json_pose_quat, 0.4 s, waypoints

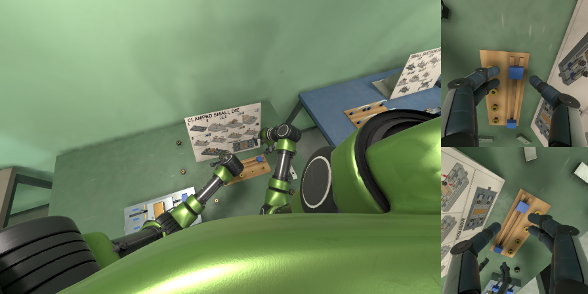R 399 -330 153, 0 0 -100, -82 -58 0, 45, tips 0 -32 146, 12 30 147, -12 30 147. L 360 -117 85, 0 1 -100, 100 3 0, 49, tips 0 34 145, 12 -32 146, -12 -32 147. Base. Camera 92 -18 939, 42 -11 -90, -25 -97 0
{"right": {"position": [0.399, -0.330, 0.153], "rotation": [0.000, -0.888, 0.459, 0.001], "gripper": 0.045, "thumb": [0.000, -0.032, 0.146], "index": [0.012, 0.030, 0.147], "middle": [-0.012, 0.030, 0.147]}, "left": {"position": [0.360, -0.117, 0.085], "rotation": [0.004, -0.697, -0.717, -0.001], "gripper": 0.049, "thumb": [0.000, 0.034, 0.145], "index": [0.012, -0.032, 0.146], "middle": [-0.012, -0.032, 0.147]}, "base": [0.000, 0.000, 0.000]}

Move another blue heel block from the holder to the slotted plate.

{"right": {"position": [0.398, -0.330, 0.153], "rotation": [0.001, -0.888, 0.459, 0.001], "index": [0.012, 0.031, 0.147]}, "left": {"position": [0.365, -0.131, 0.073], "rotation": [0.004, -0.694, -0.720, -0.001], "thumb": [0.000, 0.033, 0.145], "index": [0.012, -0.031, 0.146]}}
